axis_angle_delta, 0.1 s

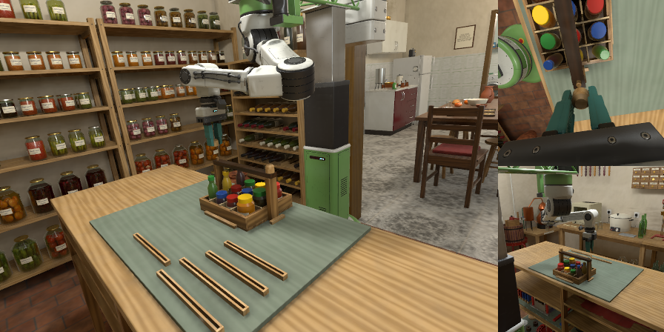R 576 -26 235, 1 0 -100, 100 1 1, 25. Base. Camera 1126 780 430, -63 -72 -29, -73 67 -9

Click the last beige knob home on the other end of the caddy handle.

position: -0.4 -0.1 -1.4; rotation: -0.19 0.15 -0.97 0.6; gripper: 0.1
base: 0.0 0.0 0.0
